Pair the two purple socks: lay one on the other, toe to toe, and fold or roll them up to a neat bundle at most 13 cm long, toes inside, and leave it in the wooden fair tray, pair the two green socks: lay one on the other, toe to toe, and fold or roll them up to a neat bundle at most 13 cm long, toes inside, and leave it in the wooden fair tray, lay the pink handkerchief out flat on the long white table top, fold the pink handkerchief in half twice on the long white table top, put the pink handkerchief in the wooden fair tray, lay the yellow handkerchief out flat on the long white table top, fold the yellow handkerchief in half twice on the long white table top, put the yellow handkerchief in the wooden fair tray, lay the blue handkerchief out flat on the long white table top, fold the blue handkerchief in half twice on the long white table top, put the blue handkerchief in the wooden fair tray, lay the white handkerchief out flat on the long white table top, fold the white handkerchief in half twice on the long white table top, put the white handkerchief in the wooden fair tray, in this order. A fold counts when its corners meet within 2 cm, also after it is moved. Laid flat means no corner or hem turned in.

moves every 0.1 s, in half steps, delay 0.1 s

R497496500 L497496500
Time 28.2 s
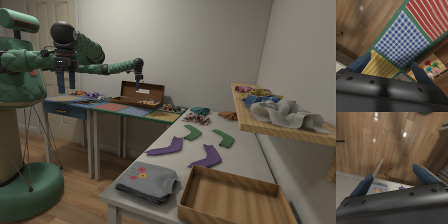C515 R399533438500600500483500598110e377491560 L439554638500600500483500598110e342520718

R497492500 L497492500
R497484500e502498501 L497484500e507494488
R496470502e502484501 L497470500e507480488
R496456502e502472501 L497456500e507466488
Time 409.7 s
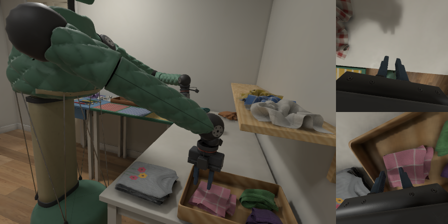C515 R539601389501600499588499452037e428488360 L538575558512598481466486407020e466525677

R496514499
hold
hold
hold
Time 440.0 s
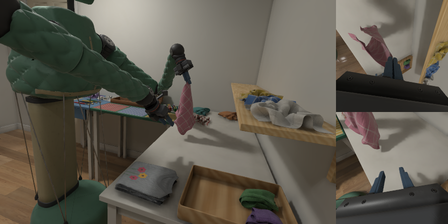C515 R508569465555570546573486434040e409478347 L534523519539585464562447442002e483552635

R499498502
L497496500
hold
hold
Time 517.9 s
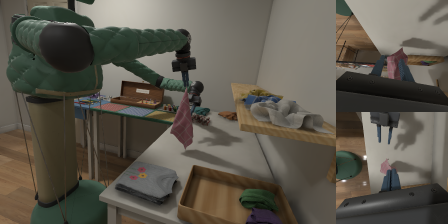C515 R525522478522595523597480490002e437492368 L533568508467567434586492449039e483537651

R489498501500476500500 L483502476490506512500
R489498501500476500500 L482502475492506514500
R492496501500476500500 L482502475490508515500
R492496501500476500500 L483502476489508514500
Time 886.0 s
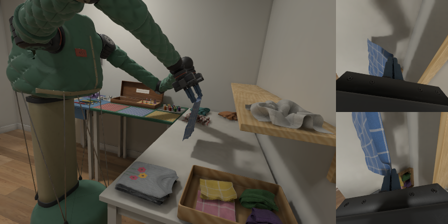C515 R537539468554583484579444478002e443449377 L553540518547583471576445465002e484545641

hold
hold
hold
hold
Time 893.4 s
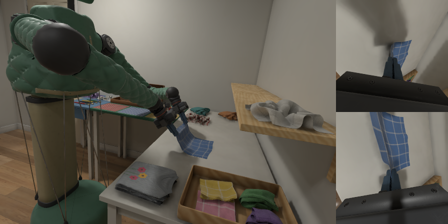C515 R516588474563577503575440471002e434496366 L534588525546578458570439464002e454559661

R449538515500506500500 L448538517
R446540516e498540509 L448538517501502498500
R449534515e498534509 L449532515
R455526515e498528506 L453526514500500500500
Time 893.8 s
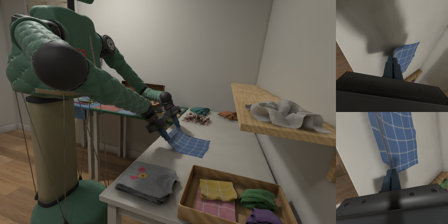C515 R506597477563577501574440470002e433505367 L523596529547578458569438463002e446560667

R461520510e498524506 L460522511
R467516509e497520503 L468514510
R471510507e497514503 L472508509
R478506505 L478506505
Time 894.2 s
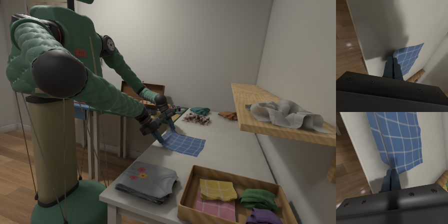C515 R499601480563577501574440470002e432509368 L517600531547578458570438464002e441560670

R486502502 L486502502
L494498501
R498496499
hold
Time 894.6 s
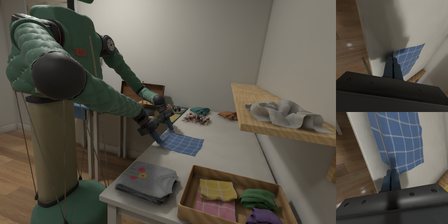C515 R498601480563578501574440470002e432510368 L515601532547578458570438464002e440560671

hold
R497498500501500498510 L497498500501500498510
R497498500501500498518 L496500499501500498518
R496500499
R493498499500502500509 L496498499502500501503
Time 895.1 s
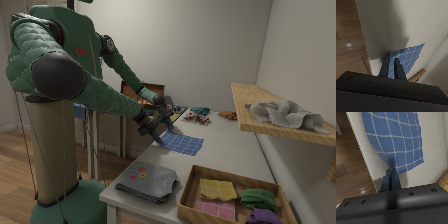C515 R498601480564577502574440469014e431510368 L515601532547578458570438464020e440560671

R486492502499502504500 L489494504502500504500
R479486504498502509503 L480486509503500505503e512488504
R473478504498504509500 L476478511504500508500
R473474504497506510513 L477472510504500508515
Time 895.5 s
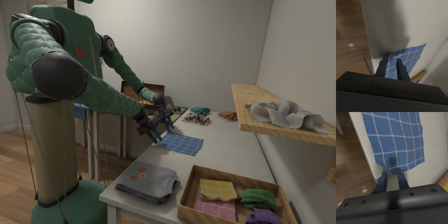C515 R495600481561580500576442469026e432509368 L512600533545580459571441463026e441558673

R484470500494506508500 L486470504503504505500
R496470499491508505514e527476517 L496468499500508503514
R503468497489510504500e531476522 L503468497499508502500
R508466496489510504513e531476525 L505466494499508502515
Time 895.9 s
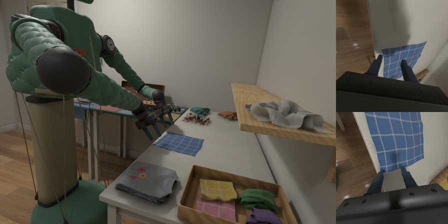C515 R493594481556582493577445467053e437504371 L510594534540582459572444460055e444554674

R513464497487510503500 L509464492500510500500
R517464495489508501500 L513464490500508500500
R511476496493506502500 L511474493500506500500
R503490497
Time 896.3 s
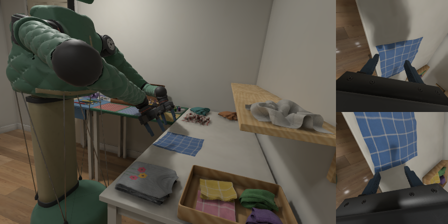C515 R495588481554582484576444467066e441501374 L513588533538582456570444456070e447552674

hold
R497496500
hold
hold
hold
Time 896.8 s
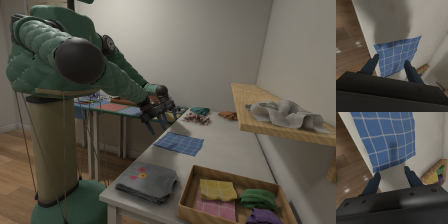C515 R496587481553583482576444467066e442500374 L513587532537582456570444455070e448551674

R498500499
hold
hold
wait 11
R489508507497502495503 L488508506497502497506
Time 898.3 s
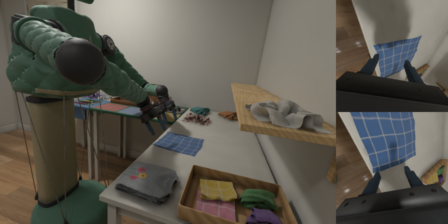C515 R496587481553583482576444467066e442500374 L513587532537582456570444455070e448551674

R479518514495502491507 L480520512493504492512
R475524516493502489500 L477530512492506491500e471492526
R477526512492504488503 L480530512492506491510e475492521
R482530509492504488500 L485532509492506491500e475498516
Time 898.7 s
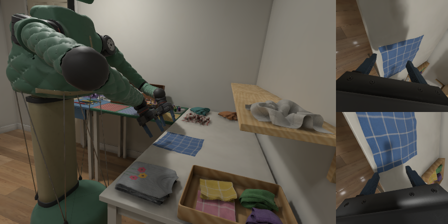C515 R492592483559578477571437468076e444506379 L510593535540577451565438456088e442549679

R485534506492504491500 L488534506492506491500e476504511
R486538504493502492500 L490538502493504492500e481508505
R489540501495502493500 L493542502495504493500
R492542501495502493500 L496542499494504495500
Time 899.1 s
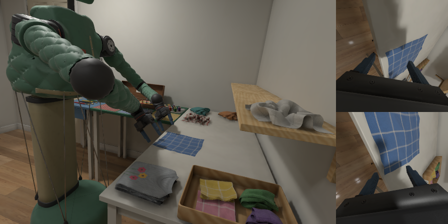C515 R490601485563573472566432470076e446513384 L508602536542572445560433457088e436550681

R494540501497502495500e508524522 L496540499495504496500
R496536499498500496500e512508520 L496534499497502497500
R497530497e513498518 L498528499
R496526499e513498518 L498526499
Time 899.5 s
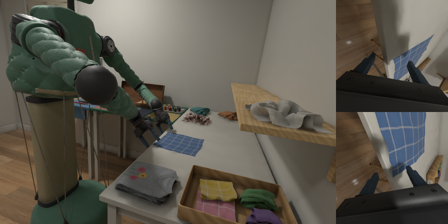C515 R489608485565570471564429471076e447516387 L508609536542570443558430457088e434552681

R497522500e513496516 L496520499
R498512499e510496510 L497510500
hold
L498498499
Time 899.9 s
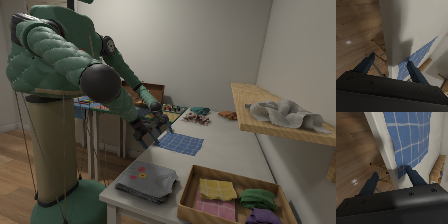C515 R489612485565570471564429471076e449515389 L508613536542570443558430457088e432554680

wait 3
R498500499 L497498500
L497500500
R497500500 L498500499
R497500500 L498500499
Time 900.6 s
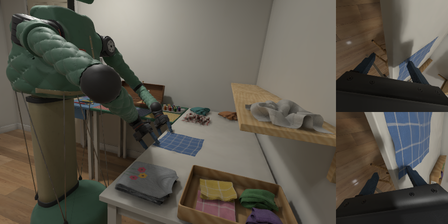C515 R489612485565571471564429471076e449515390 L508613536542570443558430457088e432554680

hold
R497500497
L497498497
hold
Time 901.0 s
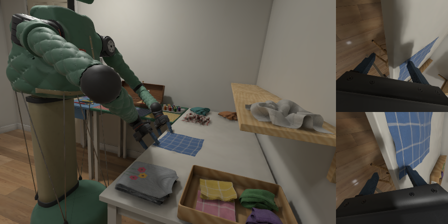C515 R489613485565571471564429471076e449516390 L508613536542570443558430457088e432554680

hold
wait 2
R498500499 L498500499
hold
R497500500 L497500500
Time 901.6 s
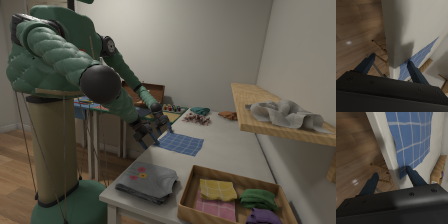C515 R489613485565570471564429471076e449516390 L508614536542570443558430458088e432555680

R497500500
R498502499
hold
hold
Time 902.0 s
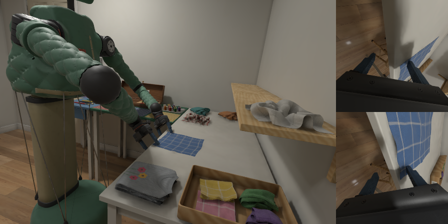C515 R489613485565570471564429471077e449516390 L508614536543570442557430458089e432555680

R494500501 L494500501
R489500501 L487500503
R485500503 L482500503
R483500502 L479500504
R482500503 L478500505
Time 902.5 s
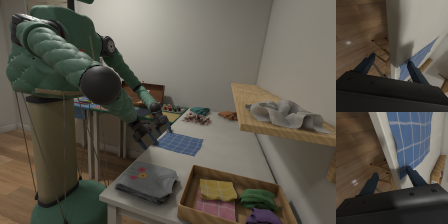C515 R488613485565570471564429471077e449517390 L506614536543570442557430458089e430555681

R482500503 L478500505
R485500503 L479500504
R485500503 L479500504
R483500502 L478500505
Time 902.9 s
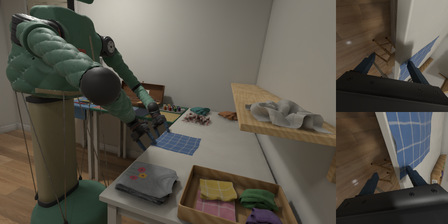C515 R485613486565570471564429471077e449517391 L502614537543570442557430458089e427554682

R482500503 L478500505
R486500502 L482500503
R492500501
hold
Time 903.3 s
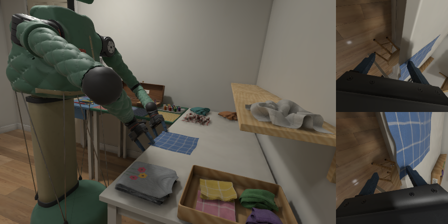C515 R482613486565570471564429471077e450517391 L499614538543570442557430458089e425554683

hold
R497494500502502501497e517478514 L498492499502500501496
R497488500500502503495 L498486499502500501491
R500484500 L503482497
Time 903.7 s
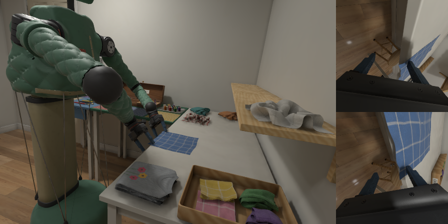C515 R482613487565570470564429471076e451516392 L499614538543570443558430458088e425554684

R501486498502500501494 L504484495502502501483
R508486493 L508484491
R515488491500500500493 L513486484502500501475
R522490489 L519490479e525514479
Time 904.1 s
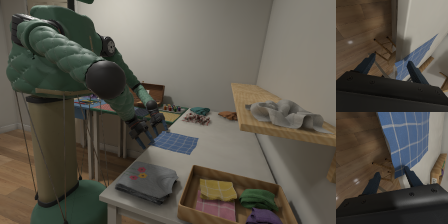C515 R484610486564571471565430470059e452511391 L500610537542571443558431457067e428554682

R526492487500500500493 L522490476500500500491e527514476
R523492488 L519490479e523512478
R516490490500500500492 L511488483500500500491e517510483
R505486497 L503486493e512504492
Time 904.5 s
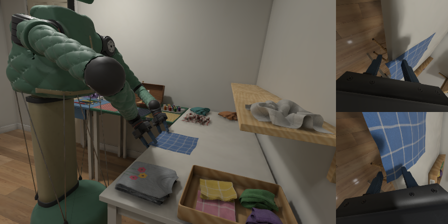C515 R488609484564571471565430470052e452509390 L505609533541571443558431457054e432556679

R498482499500500500492 L498482499500500500491e510498498
R493482502 L495480503e507494503
R494478501501500498493 L497468503500500497491e507490503
R493480502 L495464503e506488505
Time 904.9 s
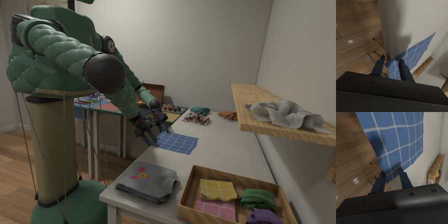C515 R489607484563572471565430470030e452507389 L504609533540572444560433456034e433556679

R493480502500500497493 L497466503499500494491e506488505
R490490502 L496484502
R493494502500500500489 L497488503500500497488
R490500502 L491498505
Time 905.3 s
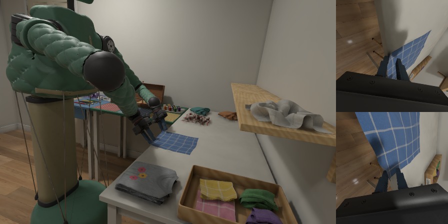C515 R487603484564571471564430470013e452506389 L504603533542571443558431456013e433553681

R486504504500500500489 L487504507500500500489
R486506504 L488506506
R490504502 L491506505
R494502501 L493506502500500500500
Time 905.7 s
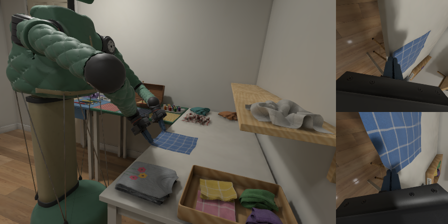C515 R486605485564571471565430470002e452508390 L502604535542571443558431457002e431553682

L494506501
hold
hold
hold
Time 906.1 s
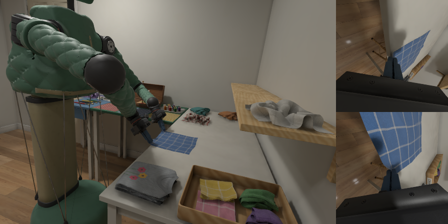C515 R485605485564571470564430470002e452508390 L502604535543570442557430457002e430553682

R498490499502500504500 L497498500505500507500
R501482498502500507500 L500490500507498511500
R505474497504500508500 L505484497507498511500
R509472495504500508500 L511476493505498509500
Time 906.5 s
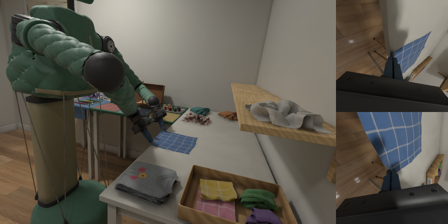C515 R486602485561574471567433469002e452506389 L503603535539574445561434456002e433552681

R512472492504500508500e499468489 L511472493505500509500e537492486
R515472491504500508500 L513470493505500509500e540490486
R518468491506500515500 L516470493507498513500e545494480
R520466491508500519500 L520466491511496519500
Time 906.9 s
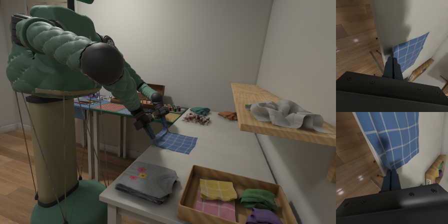C515 R489597484555579474572439467002e451499385 L506597534534579448566441454002e440550679

R524464489508498522500 L526462487511498522500
R530464485510498523500 L531462487511498522500
R531466487510500523500 L533464485511496522500
R531468487510500523500 L534466484511496522500
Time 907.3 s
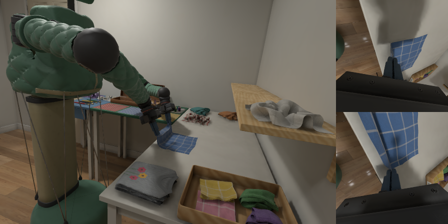C515 R496590481542589479581454464002e449490380 L513590531522587455575456451002e451551671

R530476485510500523500 L531474487512496523500
R531476487510498526500 L531478487511496524500
R531482487510498526500e500478497 L531480487511496524500
R533482485508500525500 L533482485511496524500
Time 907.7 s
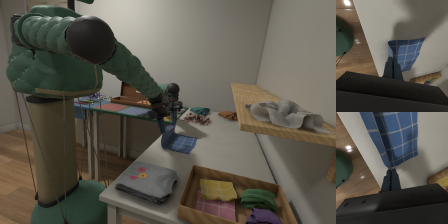C515 R502586479527595485588469463002e447486378 L519586529509592462582471451002e459552664

R533486485508500525500 L534484486511496524500
R530488485510498523500 L531486487510496523500
R518490491506498515500 L520490491506498515500
R504496495 L505494497503498505500
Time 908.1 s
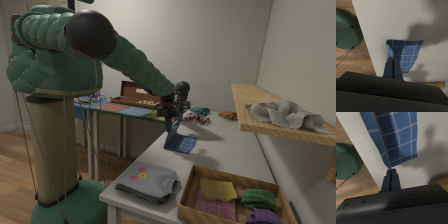C515 R509584476510599492592488462002e447483377 L526584526493595469587490452002e470552652

R497496500500500500500
hold
hold
hold
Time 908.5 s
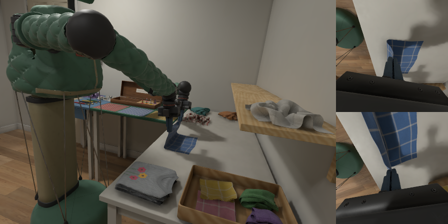C515 R509583476510599492592488462002e447483377 L526583526494595469587490452002e470552652

L500500497
R497500497
R497498497
hold
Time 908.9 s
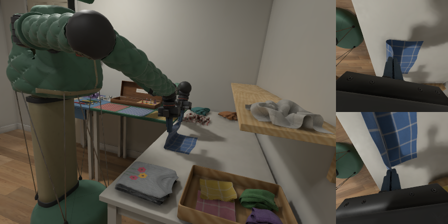C515 R509584476510599492592488462002e447483377 L527584526494595469587490452002e470552652

hold
hold
R518506491507500511500 L518504491504498511500
R537516483514500521500 L538514482505494522500
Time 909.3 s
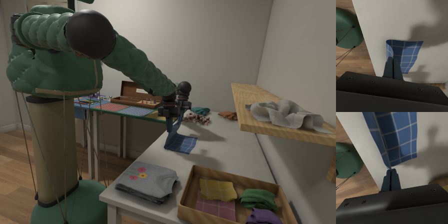C515 R509584476509599492592488462002e447483377 L527584526493595469587491452002e470552652

R546522478520500526500 L546520478509494528500
R543522478520498526500 L543522481509494528500
R535520482518498525500 L537518483509492528500
R531520487517500524500 L533518485507492526500
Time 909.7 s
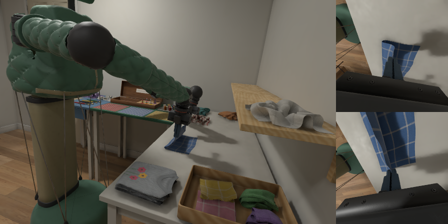C515 R520589471488599506592514463002e447491379 L538589521473593474589514457002e478554637

R528524487515500520500 L531522487508494522500
R528526487512500517500 L531526487508496519500
R528530487510502516500 L528530487506496518500
R527532489511502514500 L526530487506496518500
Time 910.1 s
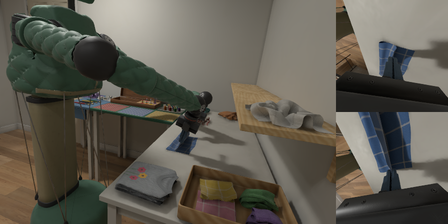C515 R526594469476596515589528465002e449497382 L544594519461589477588528461002e482555629

R522534489511502514500 L523532490507496516500
R518530491511502514500 L519532489506496515500e530490447
R509518495 L511518493504498508500
R501504498503500503500
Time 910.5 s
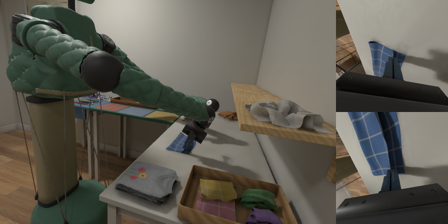C515 R531602467466591523585541466002e451506387 L549602517451585480584540464002e487554619

L497496500500500500500
hold
hold
hold
